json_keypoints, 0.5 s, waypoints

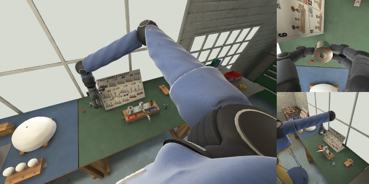R 784 -90 128, 2 1 -100, -98 22 -1, 42, tips 0 -35 159, 15 30 160, -15 30 160. Base. Camera 126 -50 843, 58 -40 -71, -57 -82 0
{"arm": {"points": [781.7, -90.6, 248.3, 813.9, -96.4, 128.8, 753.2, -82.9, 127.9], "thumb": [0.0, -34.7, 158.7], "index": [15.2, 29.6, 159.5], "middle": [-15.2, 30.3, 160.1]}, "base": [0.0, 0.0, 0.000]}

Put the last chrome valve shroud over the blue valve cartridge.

{"arm": {"points": [658.8, -232.6, 289.0, 682.4, -237.0, 169.1, 636.4, -226.7, 169.0], "thumb": [0.0, -29.2, 156.6], "index": [15.2, 26.5, 158.3], "middle": [-15.2, 25.8, 158.6]}}
